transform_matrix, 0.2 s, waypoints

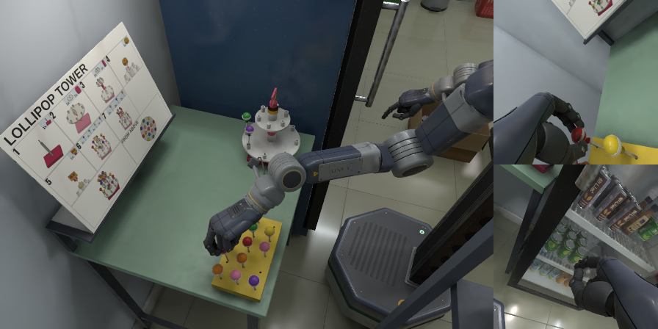R 199 -197 811, -1 0 -100, 100 -2 -1, 0, tips 33 78 95, 29 110 122, 6 40 64, -10 37 59, -22 38 55. L 483 550 912, -2 36 -93, -66 -71 -26, 17, tips 15 -30 124, 23 -62 126, 6 -64 125, -10 -40 58, -21 -40 53. Base. Camera 260 831 1652, 31 -55 -78, -88 -47 -1
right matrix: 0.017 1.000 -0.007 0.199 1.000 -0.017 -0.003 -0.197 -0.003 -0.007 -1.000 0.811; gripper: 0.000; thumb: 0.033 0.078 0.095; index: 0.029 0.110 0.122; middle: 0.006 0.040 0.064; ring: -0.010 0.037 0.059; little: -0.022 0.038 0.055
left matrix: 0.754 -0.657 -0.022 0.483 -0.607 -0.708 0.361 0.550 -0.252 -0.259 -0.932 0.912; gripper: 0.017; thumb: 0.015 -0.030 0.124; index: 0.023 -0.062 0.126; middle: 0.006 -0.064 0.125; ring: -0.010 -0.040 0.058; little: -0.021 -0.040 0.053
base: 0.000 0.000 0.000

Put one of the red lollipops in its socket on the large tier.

right matrix: 0.015 1.000 -0.009 0.199 1.000 -0.015 0.000 -0.197 0.000 -0.009 -1.000 0.811; index: 0.028 0.109 0.122; middle: 0.006 0.041 0.064; little: -0.021 0.037 0.056
left matrix: 0.694 -0.720 0.019 0.478 -0.675 -0.641 0.364 0.537 -0.250 -0.266 -0.931 0.953; gripper: 0.003; thumb: 0.016 -0.040 0.122; index: 0.022 -0.057 0.124; middle: 0.006 -0.060 0.124; ring: -0.010 -0.041 0.057; little: -0.021 -0.040 0.052
